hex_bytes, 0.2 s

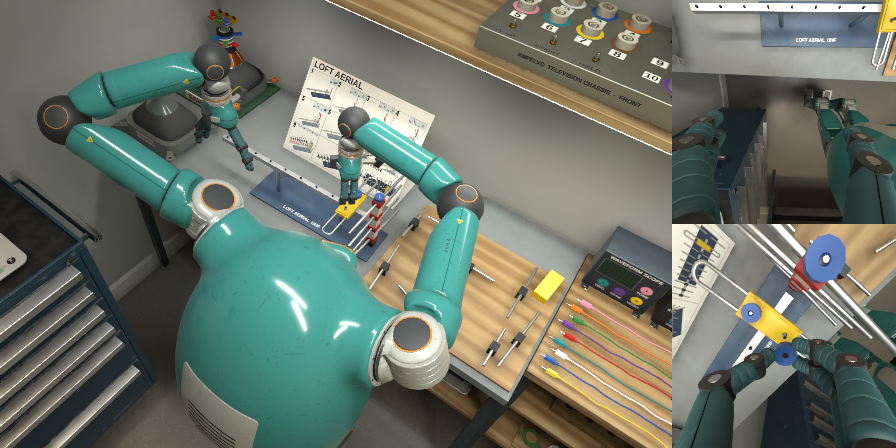R 83 996 883, -1 100 -1, 11 -1 -99, 16, tips 0 -17 145, 12 16 146, -12 16 146. L -206 853 877, 0 100 0, 80 0 -60, 126, tips 0 75 145, 12 -74 147, -12 -74 147. Base. Camera 1186, 5 78 62, 100 -6 0

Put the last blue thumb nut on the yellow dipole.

7F8800807800800800FDD800800800800800800800800800800800800800800800000800800800800800800800800800800800800
